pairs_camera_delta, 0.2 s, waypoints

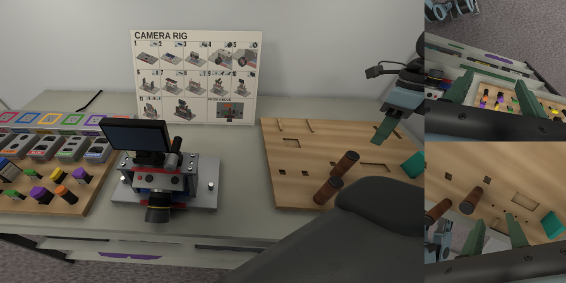R 412 -12 439, -3 82 57, 80 -32 50, 35. L -349 124 147, 0 69 73, -100 2 -2, 70. Base. Head -27 47. Camera 463, 0 -69 -73

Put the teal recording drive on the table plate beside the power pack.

R: position x=+64 y=+6 z=+3 rotation rx=-0.3 ry=+13.6 rz=+8.9 | L: position x=+0 y=+1 z=+1 | base forward=+0 left=+0 turn_left=+0.0
